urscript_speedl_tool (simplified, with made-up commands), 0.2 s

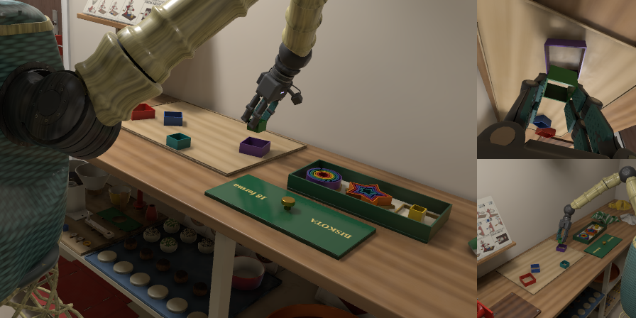R 89 422 1384, -35 89 28, -61 0 -79, 39. Base. Camera 533, 3 37 93, 100 -9 0

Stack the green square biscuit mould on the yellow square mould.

speedl(in_tool([0.215, 0.027, -0.103, 0.00, 0.00, 0.00]), a=5)
rq_move(178)
set_base([0.000, 0.000, 0.00])
